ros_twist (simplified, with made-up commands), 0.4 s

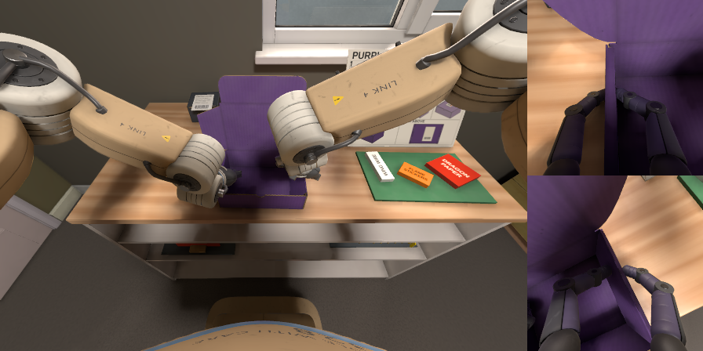R 474 -103 61, 56 -17 -81, -48 -86 -15, 13, tips 0 -12 139, 0 17 142. L 501 112 21, 75 -2 -66, -3 -100 0, 4, tips 0 8 145, 0 -13 147. Base. Head 0 50. Camera 110 0 473, 64 0 -77, 0 -100 0

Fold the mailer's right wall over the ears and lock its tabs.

right_twist: {linear: {x: 0.011, y: -0.008, z: -0.038}, angular: {x: -0.44, y: -0.20, z: 0.43}}
right_gripper: {position: 0.000}
right_thumb: {thumb_x: 0.000, thumb_y: 0.008, thumb_z: 0.000}
right_index: {index_x: 0.000, index_y: -0.011, index_z: -0.003}
left_twist: {linear: {x: -0.002, y: 0.001, z: 0.001}, angular: {x: 0.00, y: 0.00, z: 0.00}}
left_gripper: {position: 0.000}
left_thumb: {thumb_x: 0.000, thumb_y: 0.000, thumb_z: 0.000}
left_index: {index_x: 0.000, index_y: 0.000, index_z: 0.000}
cmd_vel: {linear: {x: 0.000, y: 0.000}, angular: {z: 0.000}}
head: {pan: 0.00, tilt: 0.00}
